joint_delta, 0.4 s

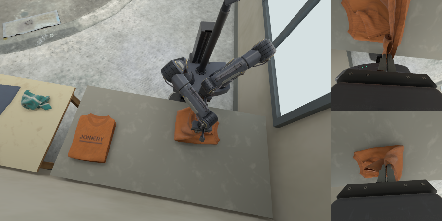R joints -4 42 27 80 -39 77 -132, 515 -90 1079, -1 -5 -100, -12 -99 5, 3. L joints -43 32 9 105 -18 59 56, 314 -73 1081, -1 -5 -100, -11 -99 6, 3. Torso joints 592. Base. Camera 788 -330 2069, -38 3 -92, -1 100 4

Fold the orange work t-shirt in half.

R433592471469462483569497 L579481482613489372433497 B500500500
